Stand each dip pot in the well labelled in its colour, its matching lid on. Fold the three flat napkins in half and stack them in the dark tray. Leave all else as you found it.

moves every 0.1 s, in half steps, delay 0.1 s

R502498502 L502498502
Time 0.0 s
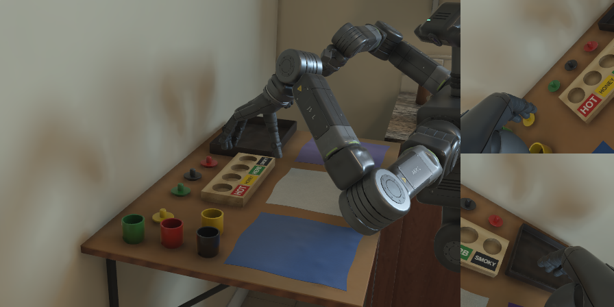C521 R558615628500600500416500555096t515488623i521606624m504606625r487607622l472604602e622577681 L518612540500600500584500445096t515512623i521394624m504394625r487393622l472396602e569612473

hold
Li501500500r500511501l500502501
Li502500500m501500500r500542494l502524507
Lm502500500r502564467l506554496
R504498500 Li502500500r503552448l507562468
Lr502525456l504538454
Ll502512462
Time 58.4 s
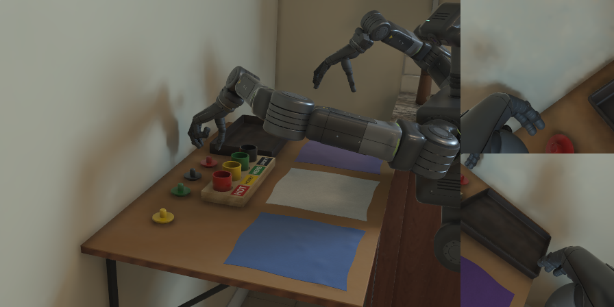C521 R588614683500600500406500535096t515488623i521606624m504606625r487607622l472604602e674596713 L490643628500600500594500465039t515480624i524427625m507426625r490460566l479461560e537594542

L500504502500510500500m500501500
L500510502500520500500t500499500i500501500
L502518502500530500500t500496500i500502500r500500499e499504486
L502520498500534500500t500499500m500502500e499502484
L502524498500536500500t500499500m500501500e499498488
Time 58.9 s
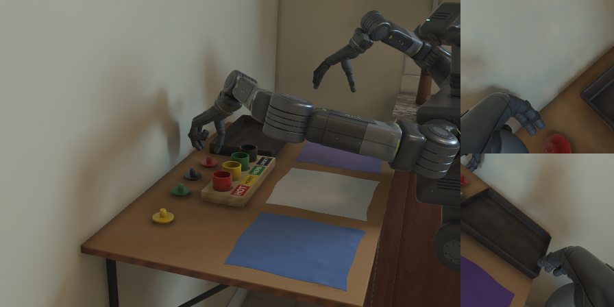C521 R588614683500600500406500535096t515488623i521606624m504606625r487607622l472604602e674595713 L490646628500600500587500450036t515478624i524428625m507428625r490460566l479461560e537595540

L502528498500534500500t500494499i500503499m500504499r500500498l500500498e499502488
L502530498500526500500t500501500i500499500m499500500r500500501l500501500e500502492
L502526498500514500500t500496500i500502500m500502500r500500499l500500499e500506494
L502516498t500501501i500500501m500500501r500500501l500500501e500502500
Lt500498500i500501500m500501500
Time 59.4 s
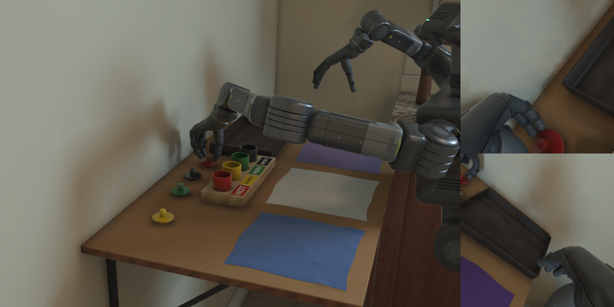C521 R588614683500600500406500535096t515488623i521606624m504606625r487607622l472604602e674595713 L490653628500600500576500436031t515475624i524429625m506430625r490460565l479461559e537595538

Lt500501500m500499500
hold
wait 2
Lt500498500i500501500m500502500
Lt500496500i500504500m500505500
hold
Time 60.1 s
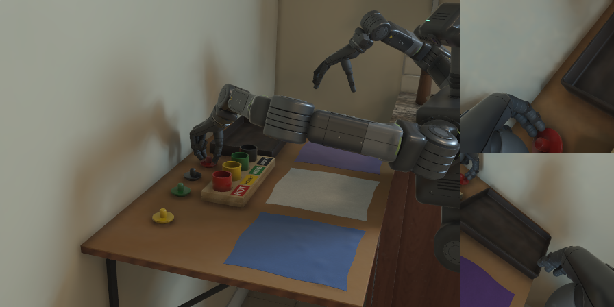C521 R588614683500600500406500535096t515488623i521606624m504606625r487607622l472604602e674596713 L490653628500600500577500436029t515475624i524431625m506431625r490460566l479461560e537595539

Lt500497500i500504500m500505500
Lt500497500i500504500m500505500
Lt500497500i500504500m500505500
Lt500497500i500504500m500505500
Lt499497500i500504500m500505500
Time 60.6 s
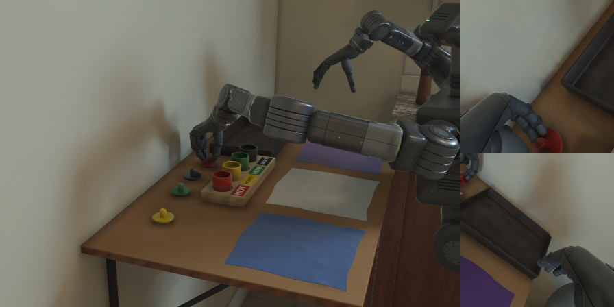C521 R588614683500600500406500535096t515488623i521606624m504606625r487607622l472604602e674596713 L490653628500600500577500436017t516470624i524437625m506439625r490460566l479461560e537595539

Lt499497500i500504500m500505500
Lt500497500i500504500m500505500
Lt500499500i500504500m500501500
Lt500501500i500504500
Li500504500
